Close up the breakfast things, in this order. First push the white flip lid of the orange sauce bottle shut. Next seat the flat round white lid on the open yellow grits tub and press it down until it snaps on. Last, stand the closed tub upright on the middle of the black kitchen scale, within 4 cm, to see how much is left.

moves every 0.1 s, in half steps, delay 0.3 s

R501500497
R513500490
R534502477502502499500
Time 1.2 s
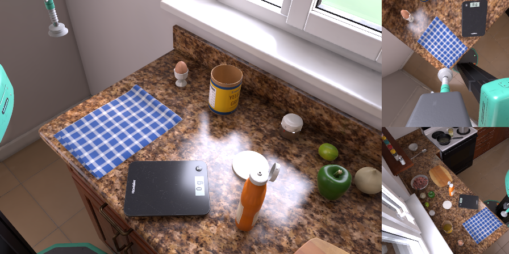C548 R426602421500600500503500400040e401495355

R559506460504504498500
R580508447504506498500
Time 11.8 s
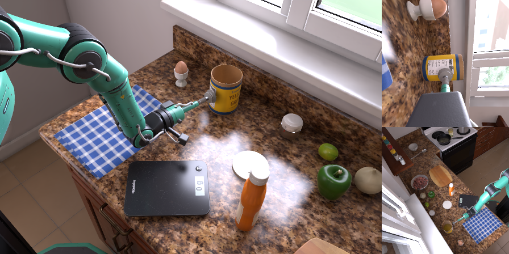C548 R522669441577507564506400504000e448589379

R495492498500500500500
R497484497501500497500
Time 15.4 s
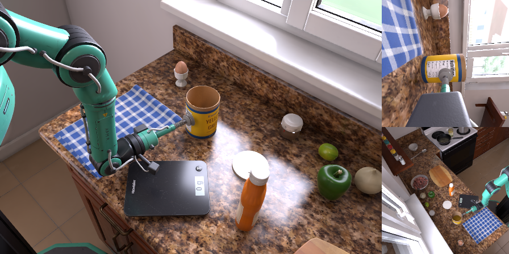C548 R505670416580505559504400503040e449587374

hold
R497496497
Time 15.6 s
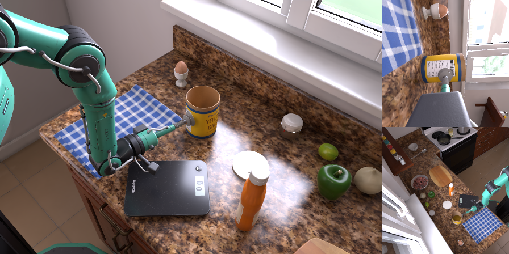C548 R505670416580505559504400503040e449587374

R496494495
hold
hold
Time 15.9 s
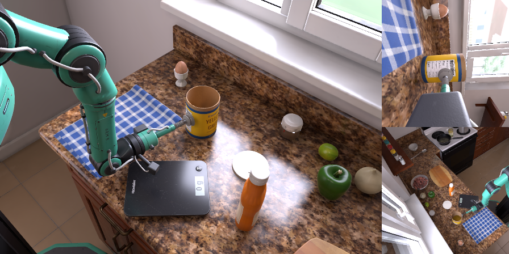C548 R505670416580505559504400503040e449587374

hold
R487494490498500505500
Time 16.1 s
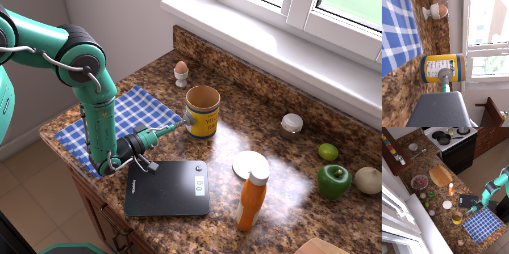C548 R505669416580505559504400503040e449586374

R482490484493502509500
R491492478489502515500
R504498474484504520500
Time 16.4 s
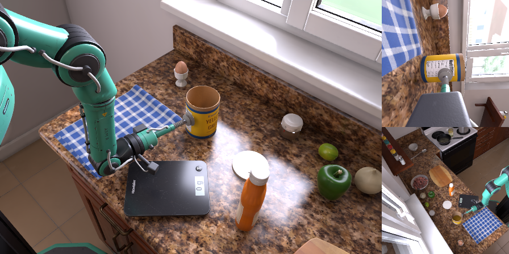C548 R504669416580506559504400503040e449585374

R516500470482506525500
R519502468481508527500
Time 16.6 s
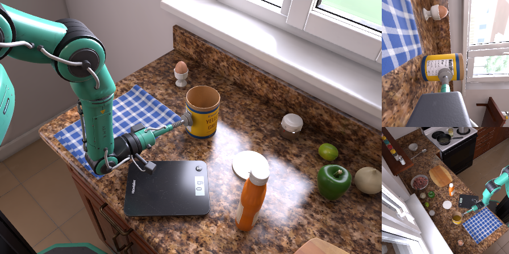C548 R502668414580511559509401507040e450580374

R524502468480508530500
R526502470480510530500
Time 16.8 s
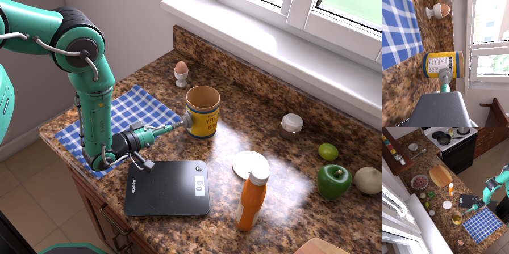C548 R503668412580518557515402511040e450576374

R532500472480510530500
R535500475481508532500
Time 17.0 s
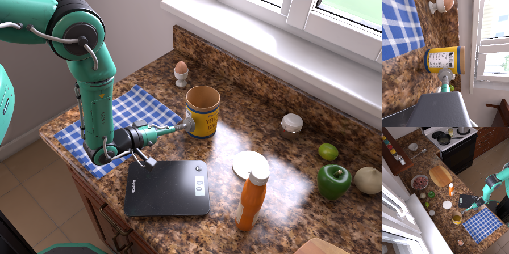C548 R505669409579530553525405517040e452569372

R539500475481508532500
R541502474482508534500
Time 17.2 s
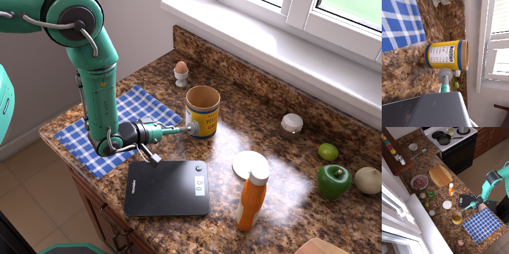C548 R509669405576546546539411524040e453557370

R544504475482508534500
R546502476482510534500
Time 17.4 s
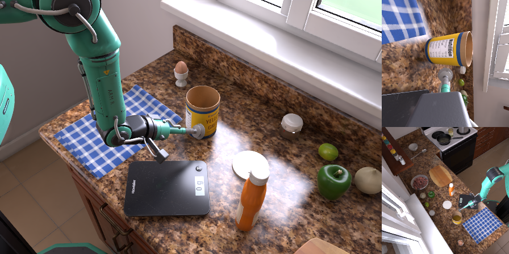C548 R513669402571557541550418528040e454551367

R548504474482510534500
R548504474483508533500
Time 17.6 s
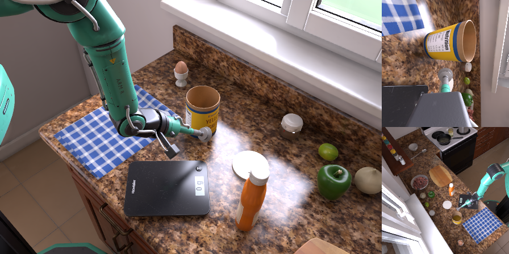C548 R517670400567565536557424531040e454548366

R550504470484510535500
R552504468484510535500
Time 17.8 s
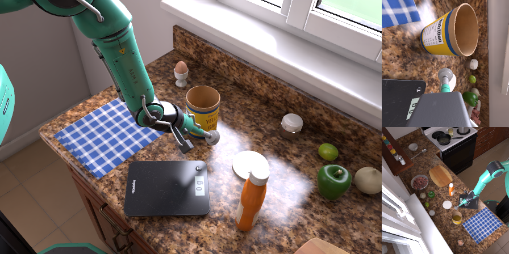C548 R522670398559575530567434533040e456545365

R549506467486508534500
R544506466487508531500
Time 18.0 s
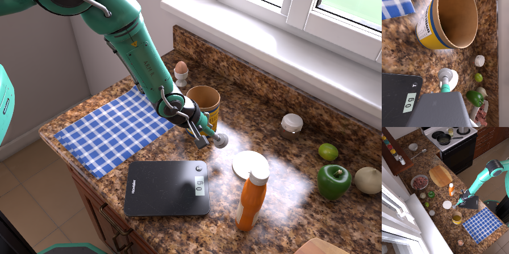C548 R528671395551583523575444535040e457545363

R534504473490506524500
R520502481494504516500
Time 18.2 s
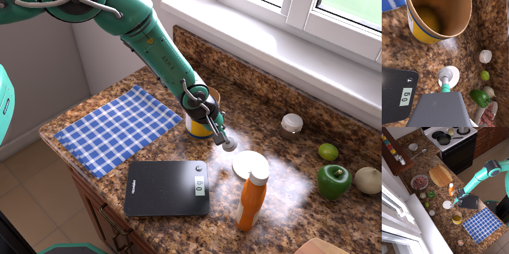C548 R535671391537591515585459534040e462550361

R508500488495502509500
R502498495497502503500
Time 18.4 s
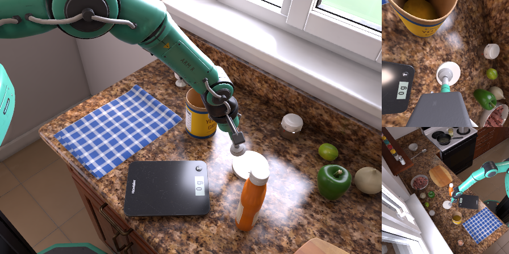C548 R540672388528596511590470533040e465556360

hold
hold
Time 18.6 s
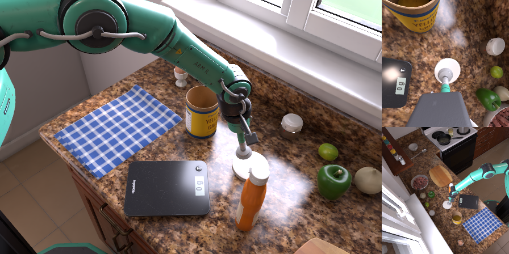C548 R542672387523597508591476533040e466559359

hold
R501504497500492500500
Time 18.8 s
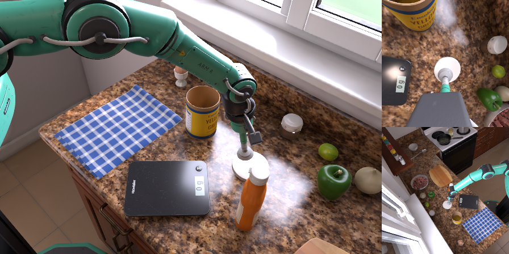C548 R542672386522597508592477533040e466560359

R505508496497486499500
R507510495495482498500
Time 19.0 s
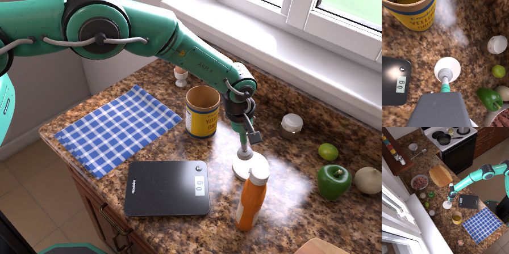C548 R542672386522597507592477532040e466560359

R507510497495480498500
R507512497496480500500
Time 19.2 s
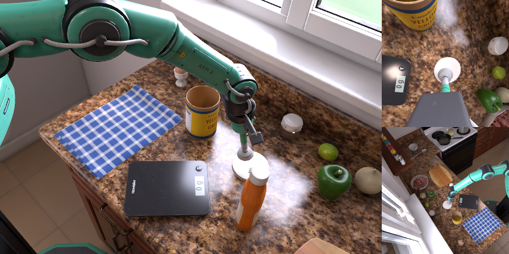C548 R542673386521597508591477536040e466561359

R507512495497480499500
R509512496497478497500
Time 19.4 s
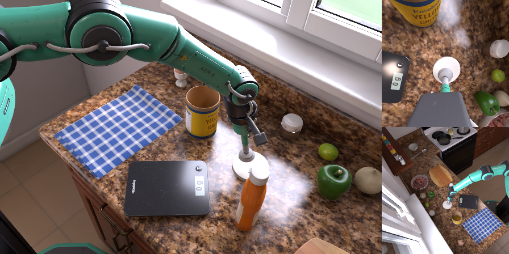C548 R544675386522597507588477543040e466563359

R509512496495478498500
R507520497495482498500
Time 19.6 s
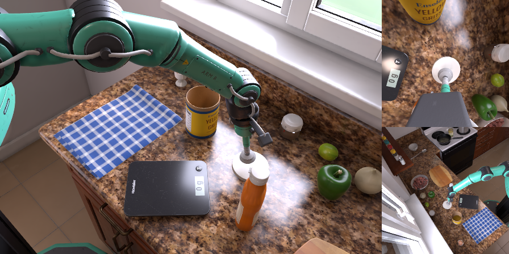C548 R545676386521598507584478549040e467566359

R509526496497486499500
R508530499499490498500
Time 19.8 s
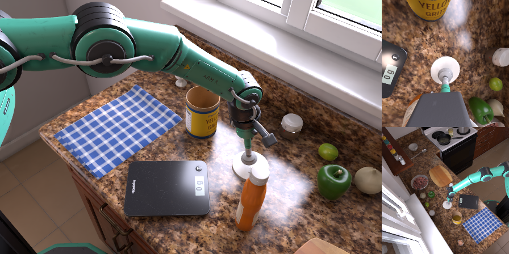C548 R546678386521598507578479558040e467570359

R506528500
R502518499
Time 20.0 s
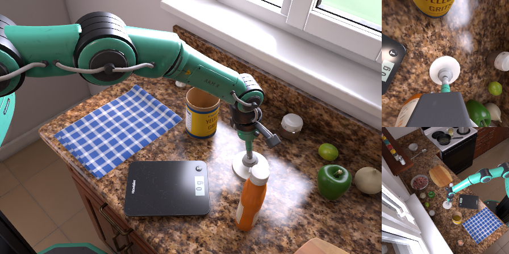C548 R547680386521598507576479562040e467572359

R499508498
R497504499
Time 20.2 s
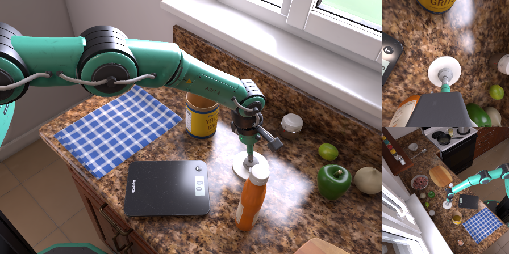C548 R548684386521598507574480564040e467578358

hold
hold
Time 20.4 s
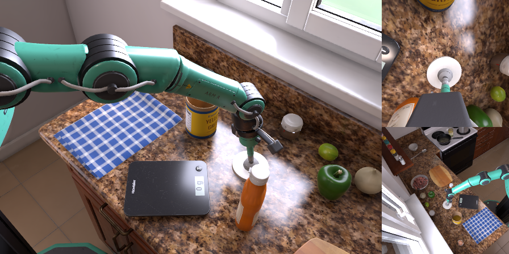C548 R549685386521597507574479564040e467581358

R497498497500500500460
hold
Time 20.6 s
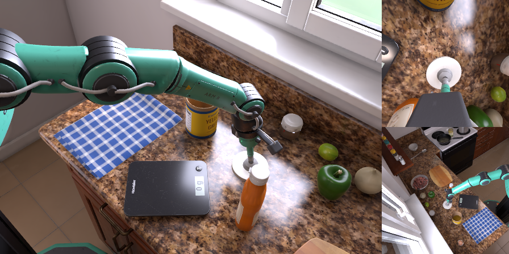C548 R549686386521597507574479564040e467582358

hold
R499500498
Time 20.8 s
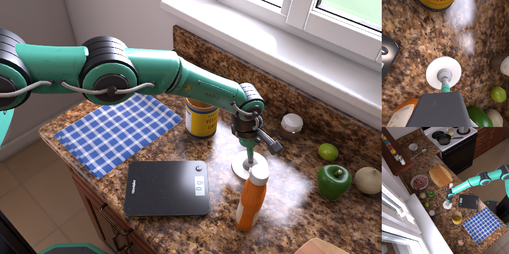C548 R549686386521597507574479564040e467582358

hold
hold
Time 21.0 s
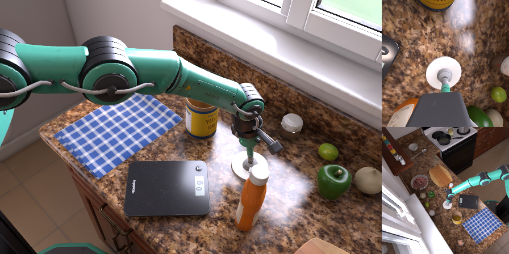C548 R548686386521598507574479564000e467582358

R509504501
hold
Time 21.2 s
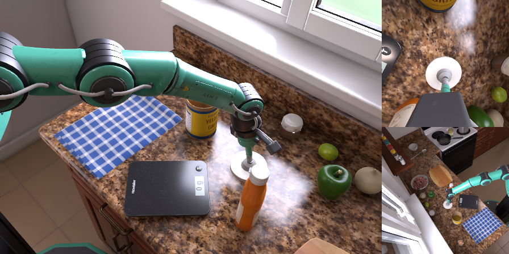C548 R547685385521597507574479564000e466584358

hold
hold
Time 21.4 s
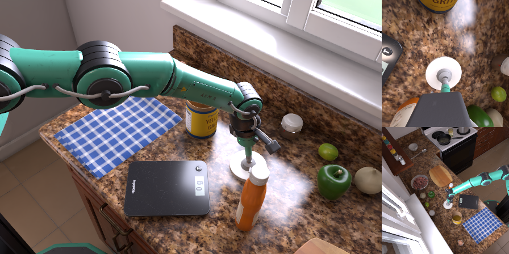C548 R547685385521598507574480564000e466585358

hold
hold
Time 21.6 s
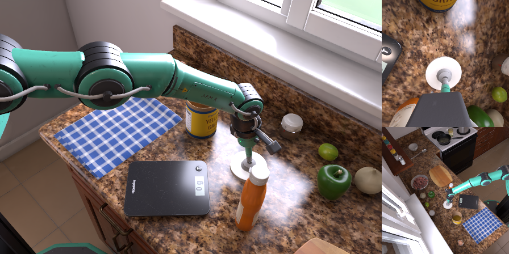C548 R548686385521598507574480564000e466585358

R506480508
R501456519501498497500
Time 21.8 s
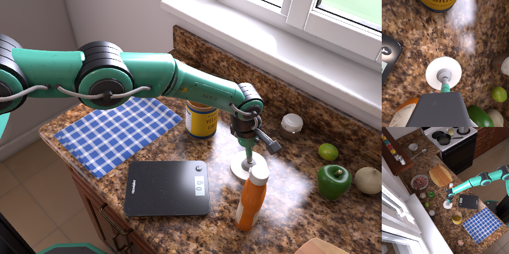C548 R548685385521598507574480564000e466585358

R497432540501492497500
R491426558501488497500
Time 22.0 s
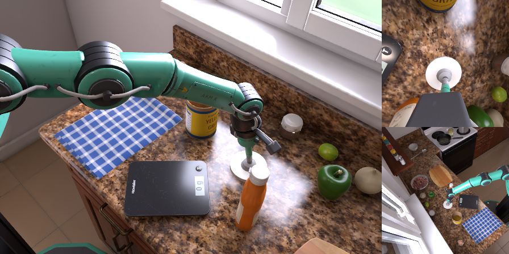C548 R547685385521598507574480564000e466585358

R491422571501488497500
R489422574502488499500
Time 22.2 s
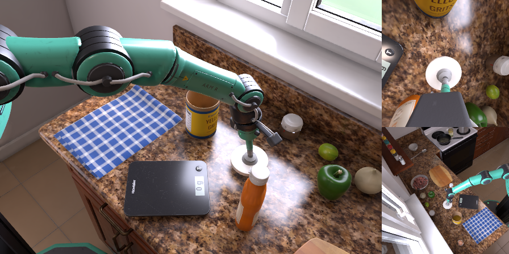C548 R547677390522597508572478566000e467574361

R489420574502488499500
R489420574502488499500
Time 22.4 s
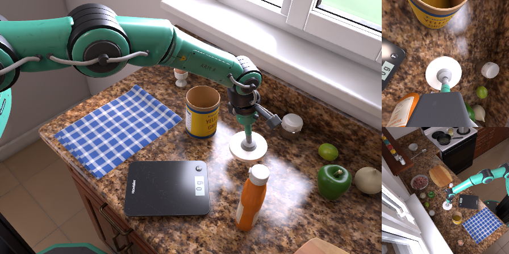C548 R545668397523597509569477569000e465567364

R482426572501488497500
R478434568501488497500
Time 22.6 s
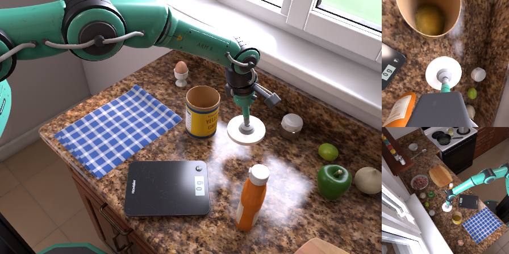C548 R544662403523597510566477571000e464565366

R479452554502490499500
R485472537502492499500
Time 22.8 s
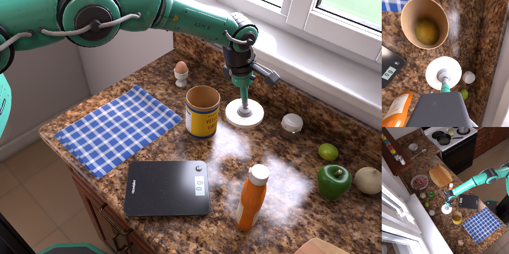C548 R543653411523597511563477574000e463561369

R494488522
R500496511502498499500
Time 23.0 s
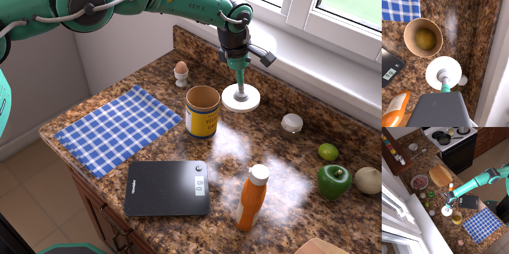C548 R539646418523597512559476577000e460556372

R504500505
hold
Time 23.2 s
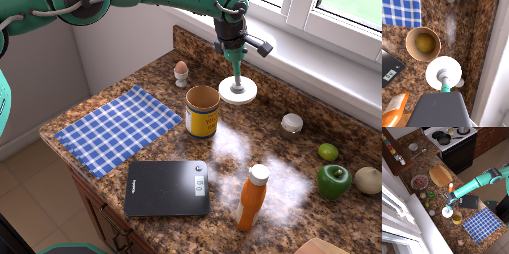C548 R537643421523597513557476578000e459554374

R503500503
hold
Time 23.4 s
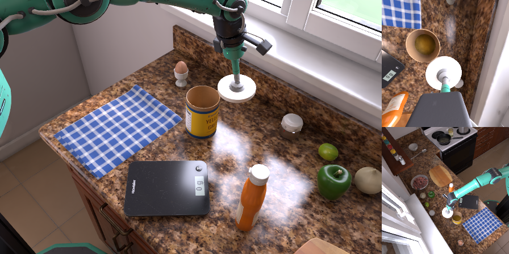C548 R537643422522597513557476578000e458554374

hold
hold
hold
